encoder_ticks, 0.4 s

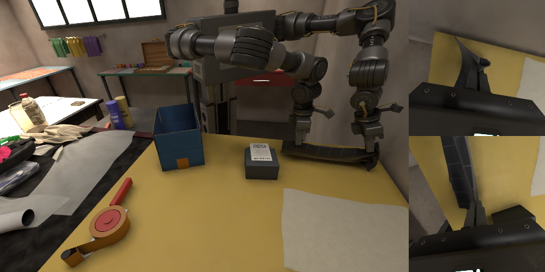R joints 93 -11 -112 85 -66 2 -43, 463 68 898, 3 4 -100, 76 -65 0, 2. L joints 98 15 -129 83 -64 -6 -152, 618 251 897, 22 26 -94, 76 -65 0, 2. Torso joints 778. Base. Camera 909 -500 1366, -79 29 -54, 40 91 -8
3101,1926,773,3018,1301,2072,1557,2,3159,2218,584,2993,1322,1977,324,2,778,0,0,2048

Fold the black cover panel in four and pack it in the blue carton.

3095,1943,742,2994,1331,2080,1520,1,3132,2177,579,2913,1334,1996,298,0,779,0,0,2048
